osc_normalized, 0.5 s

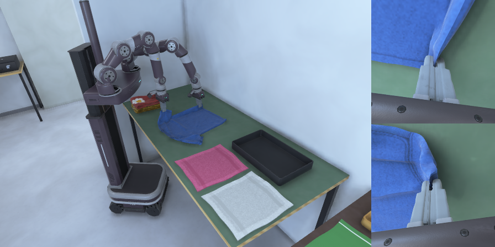R 298 46 872, -1 -1 -100, -72 69 0, 3. L 534 214 819, 8 8 -99, -72 69 -1, 3. Base. Camera 705 -1367 1629, -15 84 -52, 99 14 -7

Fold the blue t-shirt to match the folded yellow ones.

[0.221, -0.212, 0.080, 0.000, 0.000, 0.000, 0.99, 0.073, -0.073, 0.033, 0.000, 0.000, 0.000, 0.99, 0.000, 0.000, 0.000]
